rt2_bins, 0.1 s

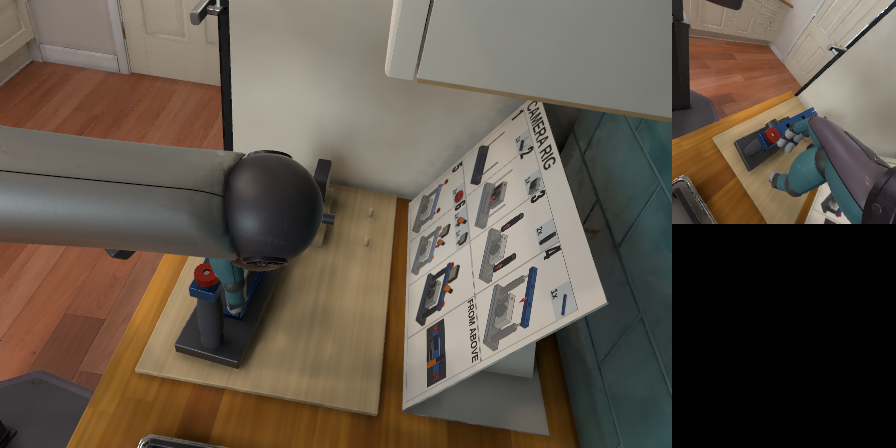R 563 73 188, 0 0 -100, -57 82 0, 38, tips 15 21 125, 24 74 126, 6 73 125, -10 40 66, -21 39 59. Camera 753 -268 643, -17 72 -68, 94 33 10

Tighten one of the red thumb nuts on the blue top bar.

0 125 130 128 128 128 128 156 128 128 128 128 128 128 128 129 128 128 128 128 128 128 128
